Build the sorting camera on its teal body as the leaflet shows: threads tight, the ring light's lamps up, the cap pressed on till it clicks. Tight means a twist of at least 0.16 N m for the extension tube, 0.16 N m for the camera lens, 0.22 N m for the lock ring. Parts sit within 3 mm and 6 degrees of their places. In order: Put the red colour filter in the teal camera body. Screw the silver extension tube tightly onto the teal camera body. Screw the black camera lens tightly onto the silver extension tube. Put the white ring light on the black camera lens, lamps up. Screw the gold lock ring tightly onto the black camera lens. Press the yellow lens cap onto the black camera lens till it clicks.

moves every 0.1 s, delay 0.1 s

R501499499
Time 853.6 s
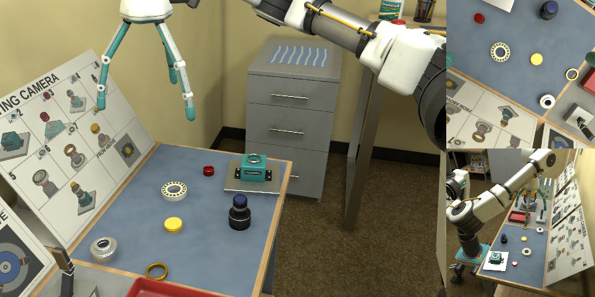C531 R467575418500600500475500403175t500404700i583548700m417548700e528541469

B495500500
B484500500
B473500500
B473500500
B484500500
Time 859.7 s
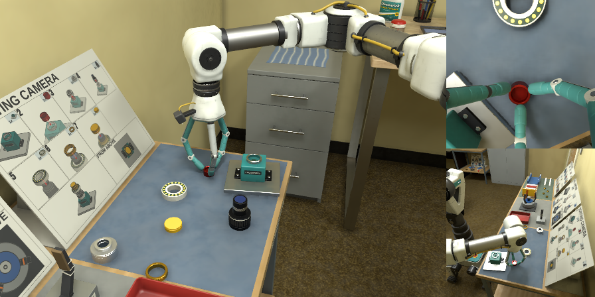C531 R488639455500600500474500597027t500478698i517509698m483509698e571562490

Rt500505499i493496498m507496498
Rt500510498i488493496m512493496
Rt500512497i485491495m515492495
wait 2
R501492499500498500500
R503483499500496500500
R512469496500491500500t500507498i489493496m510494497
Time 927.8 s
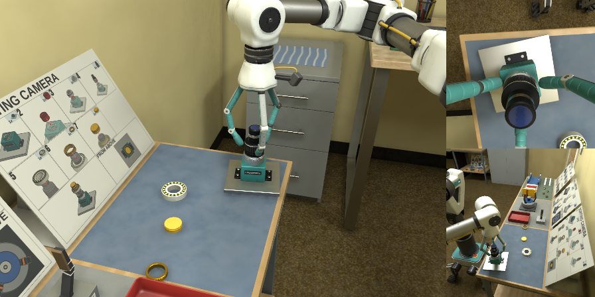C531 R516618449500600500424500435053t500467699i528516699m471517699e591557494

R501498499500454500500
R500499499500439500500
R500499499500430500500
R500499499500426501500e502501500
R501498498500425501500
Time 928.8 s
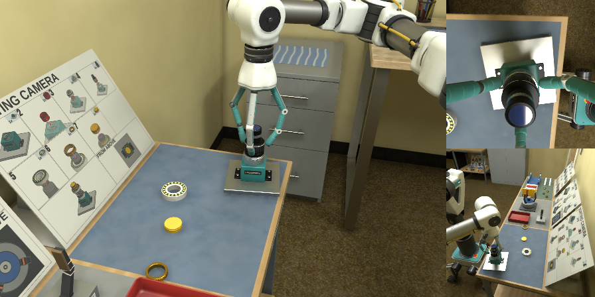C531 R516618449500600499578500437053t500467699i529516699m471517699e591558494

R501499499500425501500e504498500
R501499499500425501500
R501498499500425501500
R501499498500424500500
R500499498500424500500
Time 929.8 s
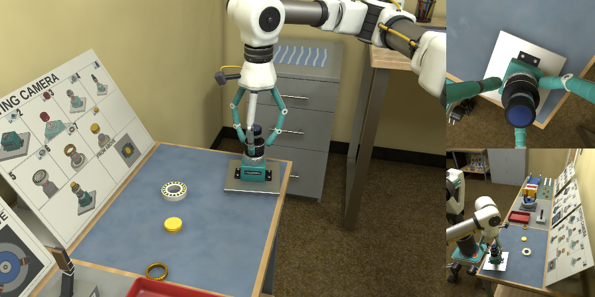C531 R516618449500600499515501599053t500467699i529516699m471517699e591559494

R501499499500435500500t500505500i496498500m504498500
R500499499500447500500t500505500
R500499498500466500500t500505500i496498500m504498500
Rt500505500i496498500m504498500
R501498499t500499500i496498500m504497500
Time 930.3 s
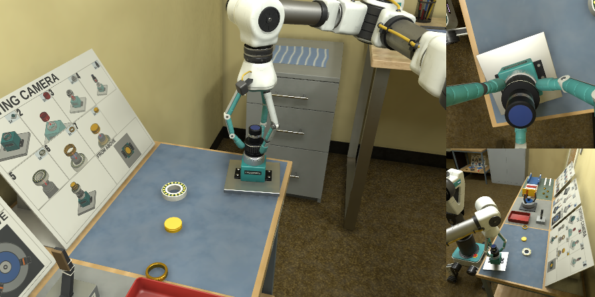C531 R516618449500600499442501582044t500472700i524515699m475514699e591559494

R501498499500501501500t500504499i496496499m505497499
R501498499500513501500t500512497i487491496m515492496
R501499498500527500500t500520494i478486492m523488492
R501499498500546500500t500520494i475486491m524487491e503497500
R500498499500561499500i475486491m522486491
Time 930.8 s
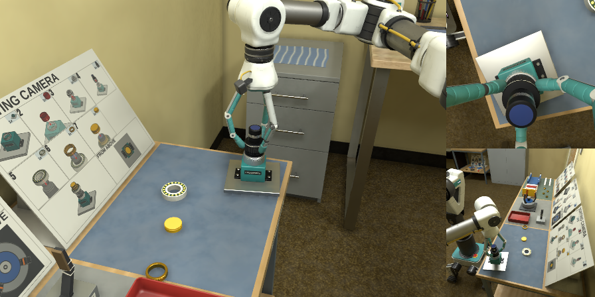C531 R516618449500600499454501589040t500474699i524514699m478514699e591559494

R500498499500571500500
R500498499500575500500
R500498499500576500500
R501498499500577499500
R501498499500577499500e501499500
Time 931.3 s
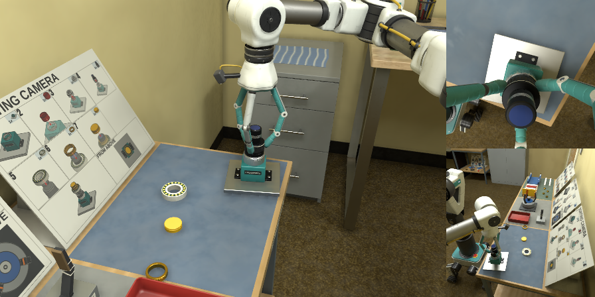C531 R516618449499600499548501588039t500474699i523514699m478513699e591559494

R501498499500577499500
R501498499500577500500
R501498499500577500500
R501498499500577500500e503497500
R501498499500577499500
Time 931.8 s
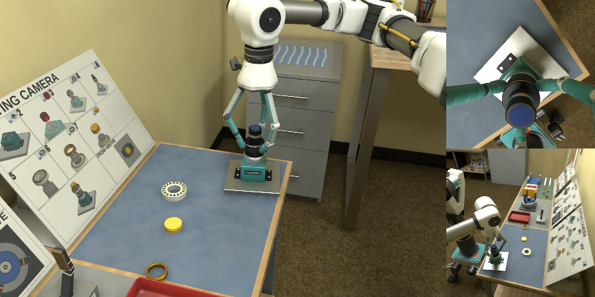C531 R516618449499600499600501501039t500474699i523514699m478513699e591559494

R501498499500577499500
R501498499500577499500
R501498499500576500500
R501498498500576500500
R501498498500577500500e504499501
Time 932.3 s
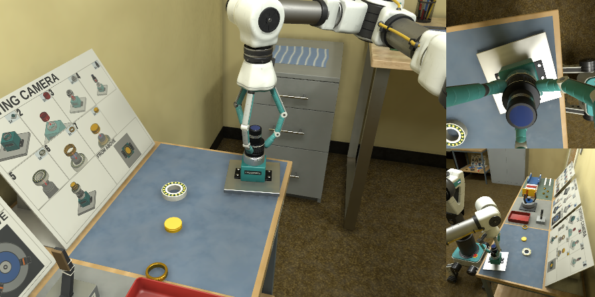C531 R516618449500600500549500413039t500474699i523514699m478514699e591558494

R501498498500575500500
R501498498500566500500
R502498498500554500500
R501497498499535500500i473491491m518480492
Ri471494491m516477492
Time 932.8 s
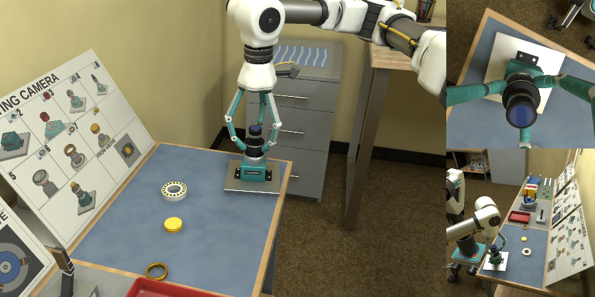C531 R516618449500600500461500408039t500475699i526508699m481518699e591558494

R501497498
R501497498500503500500i470497491m515475492
Rm515474492
Ri469499491m514473492
Rm514472492
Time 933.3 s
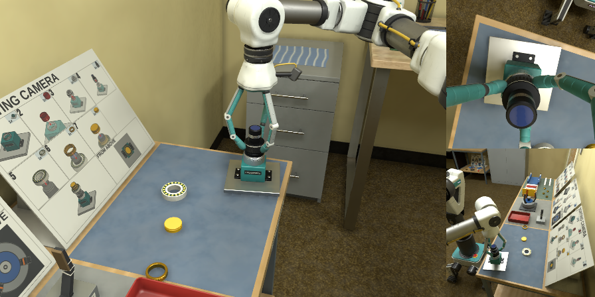C531 R516618449500600500452500412039t500474699i525509699m481518699e591558494

Rt500509498i485497497m509489497
Rt500501500i500499500m501500500
Rt500499500i501500500m499500500
Rt500499500i501501500m498500500
Rt500498500i501502500m498500500
Rt500498500i502502500m498501500
Rt500493500i504506500m493501500
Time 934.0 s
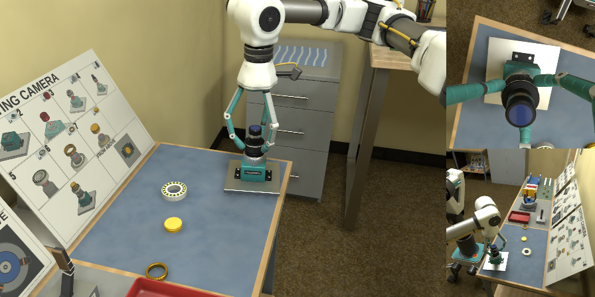C531 R516618449500600499451499413044t500471699i527509699m479519699e591558494

Ri503506500m492500500
Rt500496500i502506500m494498500
Rm497498500
Ri500502500
hold
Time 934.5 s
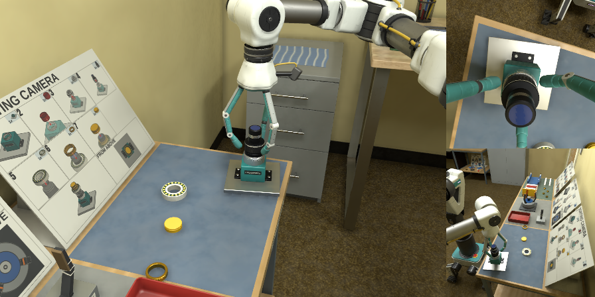C531 R516618449500600499451499413057t500465699i531517699m470518699e591558494

hold
R501492499500495500500t500494500i505503500m494502500
R499484498500490500500t500489500i510506500m490505500
R490474495500479500500
R478470492500470500500e474489495
R460474487500460500500
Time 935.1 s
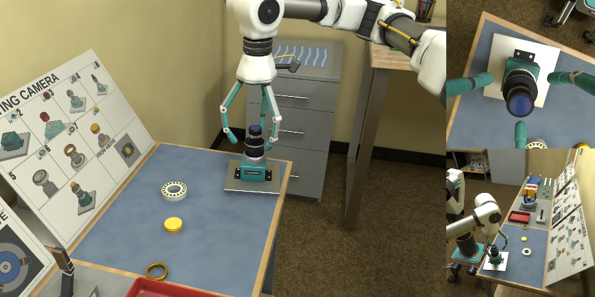C531 R514613448500600499463499407078t500455699i540523699m461522699e590557494

R446483482501454501500
R433499478501450501500
R426514476501449501500
R425531476500449501500
R429545476500449501500
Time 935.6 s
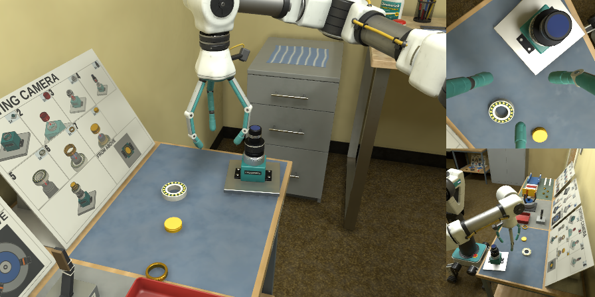C531 R491611441501600499527499404079t500454699i540523699m460523699e568554488

R440554480500452501500e454519475
R453556484500456502500
R471548490500466502500
R486537495501476502500
R496522498501487502500
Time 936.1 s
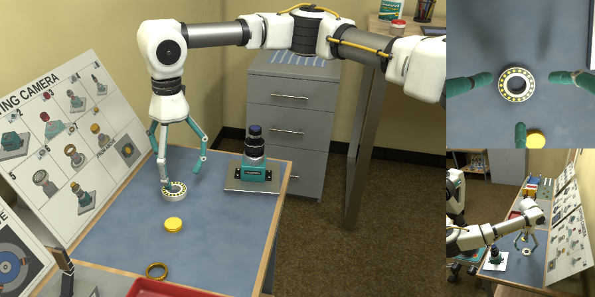C531 R470631435501600499577499436079t500454699i540523699m460523699e548561478

hold
R501503499500498501500
hold
hold
hold
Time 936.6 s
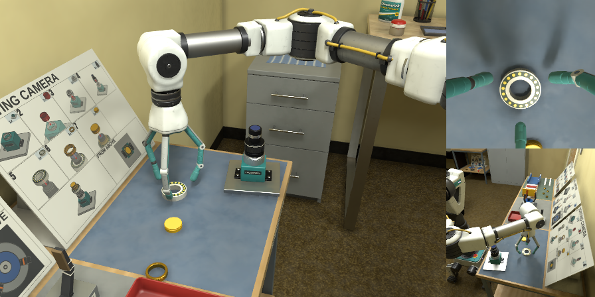C531 R469635435500600500582500443079t500454699i540523699m460523699e547563477

R501501499t500505500i496498500m504498500
R501505499
R501509499t500505500i496498500m504498500
R500511499t500504500i496498500m504498500
R500510499t500502500
R500507499t500507499i491495499m509495499
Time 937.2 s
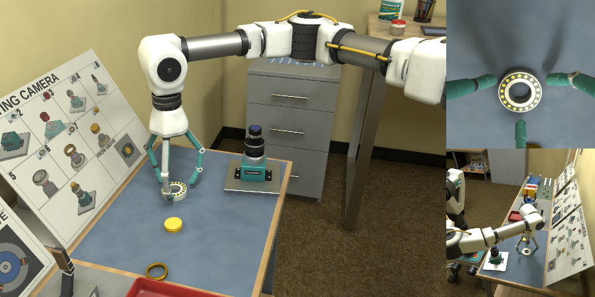C531 R469638435500600499582500443069t500460699i536521699m465521699e548564478

R501504499t500501500i499499500m501499500
Ri500500501
Ri503501501
Rt500503500i497498500m503498500
Rt500505500i495497499
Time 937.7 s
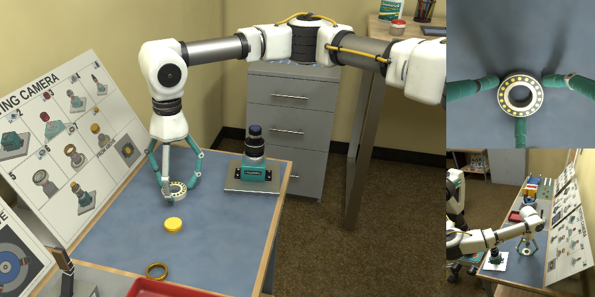C531 R469640435500600499582500443062t500462699i533519700m468519699e548565477

Rm504498500
Rt500505500i496498500m504498500
Rt500502500i497499500m503498500
Rt500507499i491495498m509494498
Rt500512497i484491496m516491496
Rt500514497i482489495m518489495
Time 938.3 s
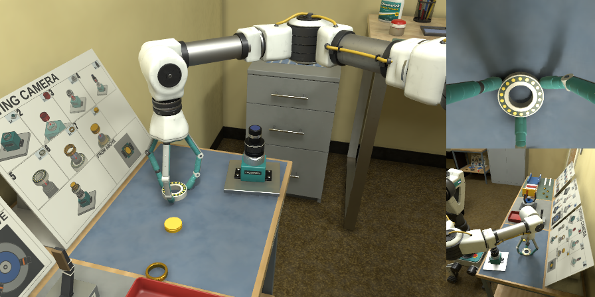C531 R469640435500600499582500443053t500467700i529517700m471517700e548565477

Rt500513497m518490495
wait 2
R500490499500497500500
R502480499500492500500
R508463501500484500500
R518449504500475500500
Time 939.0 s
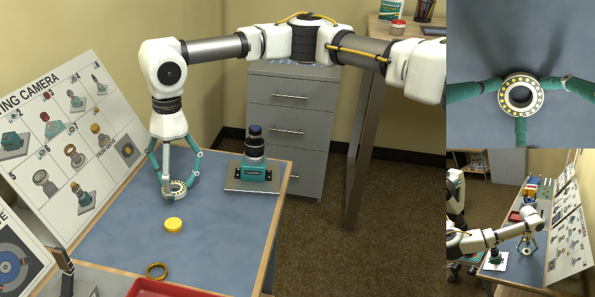C531 R469638435500600499583500445051t500468699i528516699m472516699e548565477

R533436509500468500500
R549430514500462500500
R563428517500459500500
R572432520500458500500e557479526
R575443521500458500500e563484525
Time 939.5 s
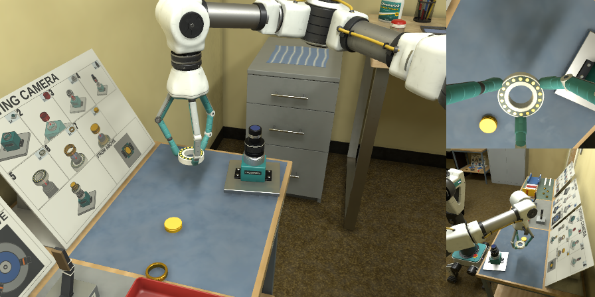C531 R482615439499600499599501485051t500468699i528516699m472516699e559556484

R574456521501458499500
R567474518501461499500
R556489515501465499500
R539501510500473499500
R524508505500481498500
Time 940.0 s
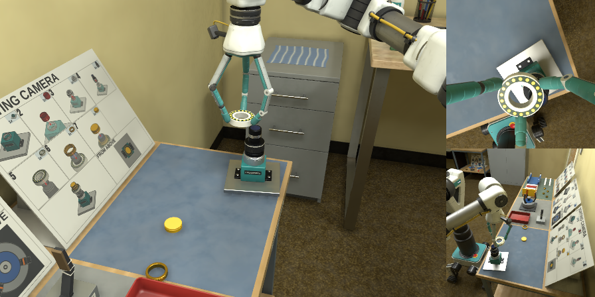C531 R510599447498600500592502540051t500468699i528516699m472516699e582552493

R511507501500489498500
hold
R502501499
hold
R501499499
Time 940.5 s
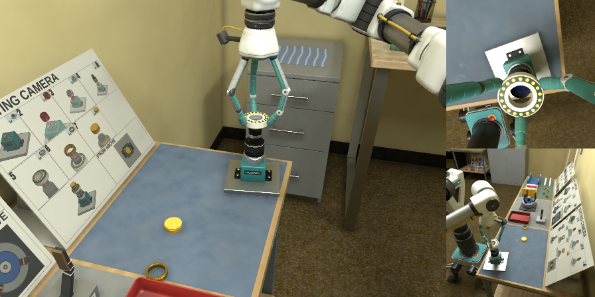C531 R516601449500600500583500555051t500468699i528516699m472516699e588554494

hold
hold
R500501498
R500503498
R500505498
R500506498
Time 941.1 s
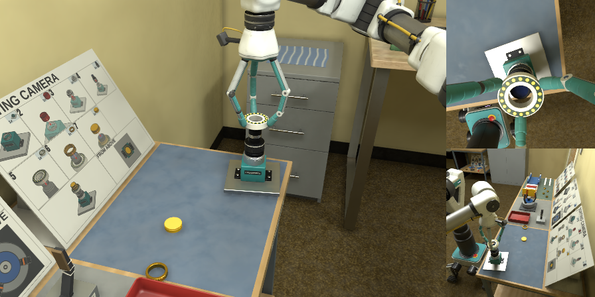C531 R516602449500600500584500555051t500468699i528516699m472516699e588554494

R501505498
R501505498
R501505498
R501506499
R500509499
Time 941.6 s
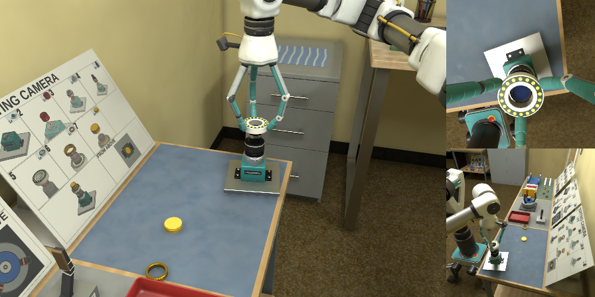C531 R516605449500600500584500555051t500468699i528516699m472516699e588555494

R501512499
R501514498
R501514498
R501512498
R500509499500500501500
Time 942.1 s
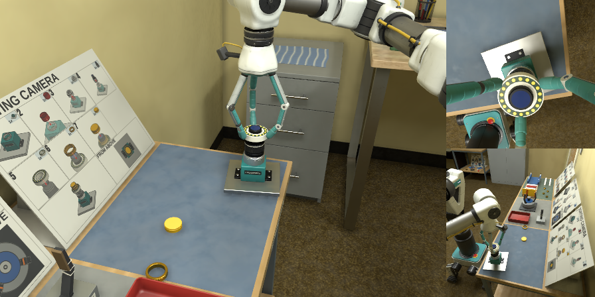C531 R516610449500600500584500555051t500468699i528516699m472516699e589556494

R500506499
R500505499
hold
hold
hold
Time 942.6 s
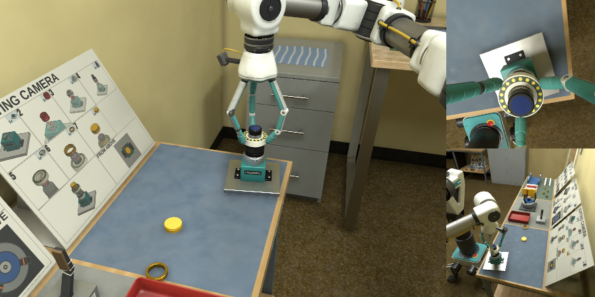C531 R516613449500600500584501555051t500468699i528516699m472516699e590557494

Rt500506499i491495498m509495498
Rt500501500i500500501m500500501
Rt500499500i501500500m499500500
Rt500498500i501501500m499501500
Rt500498500i502501500m499501500
Rt500497500i502501500m498501500
Rt500493500i506503500m494503500
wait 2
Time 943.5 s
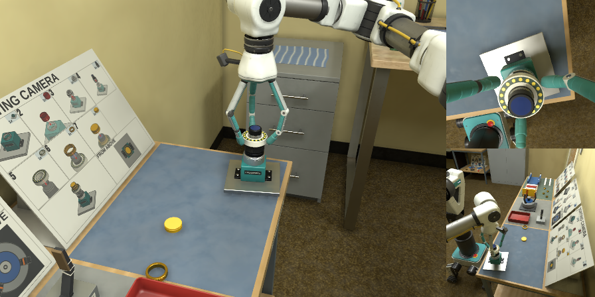C531 R516613449500600500584501555061t500463699i532518700m468519700e590558494

hold
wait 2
R501491498500497500500
R501484498500493500500
R499474495500484500500
R496470491500477500500
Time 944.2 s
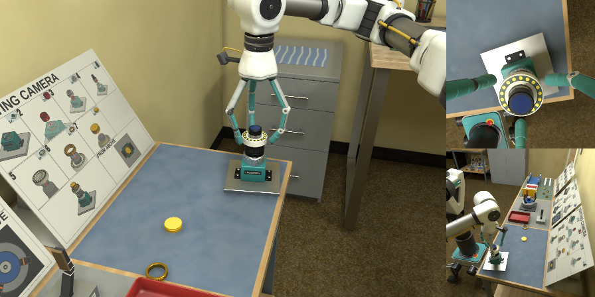C531 R516611449500600499582501557069t500459699i535520700m465521700e590557494

R489474482500469500500e479491496
R482482471500465500500e468491493
R474490459501462500500e456491489
R467495449501461500500
R462497439500461500500
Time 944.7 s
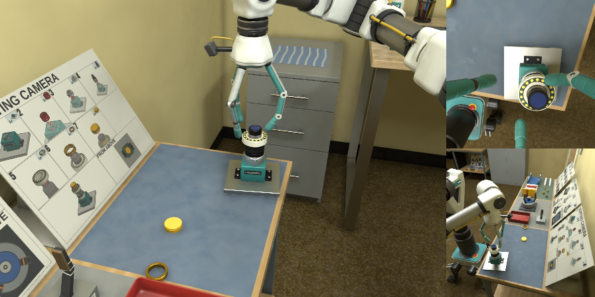C531 R511603441500600499553501585069t500459699i535520700m465521700e579554492

R458499432500461500500t500502500i498499500m502498500
R454499427500461501500t500503500i496498499m504498499
R452499424500461501500t500508499i490494498m510494498e428495456
R452500423500461501500t500501500i499499500m501499500e432494451
R453503424500461501500t500506499i494496499m507496499
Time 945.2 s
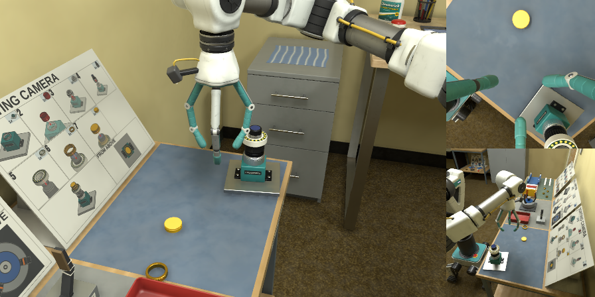C531 R493603415500600500501500600059t500463699i531518699m469518699e550551479

R455515427499461501500t500498501i504502501m496502501
R457530432499461501500t500498501
R462546440499461501500
R467557448500461501500
R475562459500463501500
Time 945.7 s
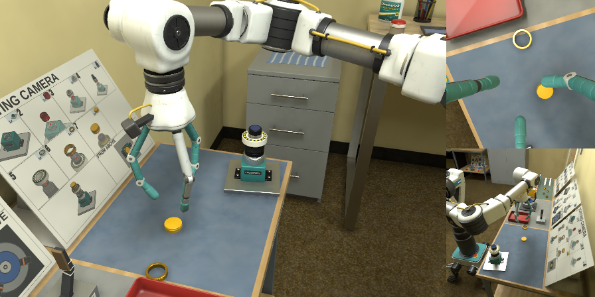C531 R475610387501600500449501586061t500463700i532518699m468518699e527553457

R482561470500467501500
R490551482499474502500
R496538491499482502500
R500522497499490501500
R501511499
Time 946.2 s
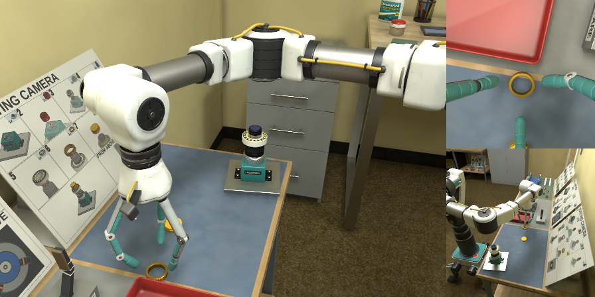C531 R467633375500600500417500556061t500463700i532518699m468518699e520564447

hold
hold
hold
hold
R501501499t500505499i496498500m504498500
R500504499t500505499
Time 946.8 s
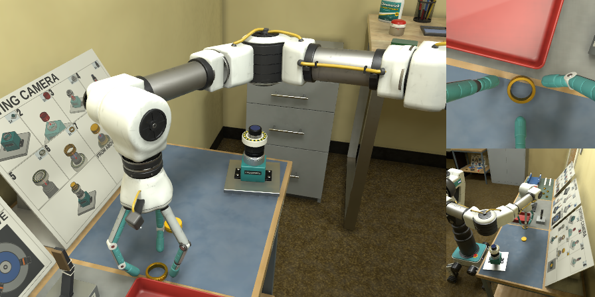C531 R467636375500600499415501553061t500463700i532518699m468518699e520566447

R500508499t500505500i496498500m504498500
R500510499t500504500i496498500m504498500
R501510499t500499500i499500500m501500500
R501508499t500504499i494497499m506497499
Rt500502500i499499500m502499500
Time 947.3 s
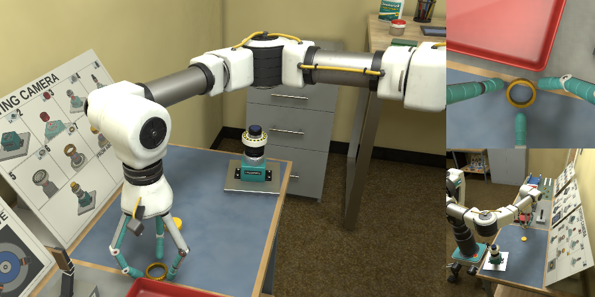C531 R467640375500600499415501553050t500468699i527516699m473516699e520568447

Rt500503500i496497499m504497499
Rt500508499i490494498m510494498
Rt500501500i498499500m502499500
Rt500504499i494497499m506497499
Rt500508498i489494497m511494497
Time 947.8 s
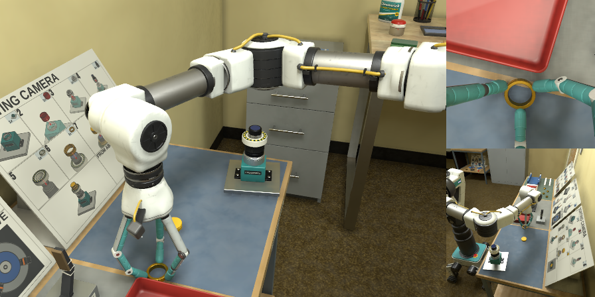C531 R467640375500600499415501553037t500474699i521512698m479512699e520568447

Rt500512497i485492495m515492495
hold
Rt500512497i485492495m516491495
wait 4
R500500499
hold
hold
R500491499501498500500
R501480500501496500500
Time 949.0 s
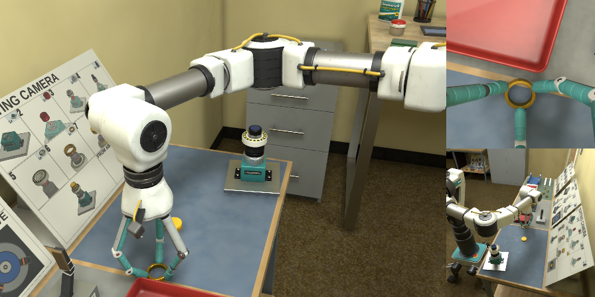C531 R467640375500600499415501553033t500476698i520511698m480511698e520568447

R504462505500493501500
R509447511500490501500
R517434523500487500500t500508499i489494498m510494498
R519438526500487500500t500491504i510506506m490506506
R515457520t500495505i506504506m494504506
